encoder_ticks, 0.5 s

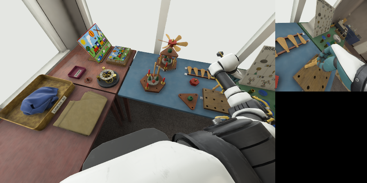R joints 6 57 67 15 -82 91, 303 -755 161, -2 -9 -100, -26 -96 9, 2, tips 15 37 124, 24 54 125, 6 55 126, -10 40 60, -21 39 54. Torso joints 442. Base. Camera 58 -30 732, 52 -18 -83, -32 -95 0
2112,2702,2808,2217,1119,3088,2,15,37,124,24,54,125,6,55,126,-10,40,60,-21,39,54,442,0,0,2048

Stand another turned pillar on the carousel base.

2080,2729,2870,2250,1094,3091,0,16,43,123,23,52,125,6,51,124,-10,41,58,-21,41,53,442,0,0,2048
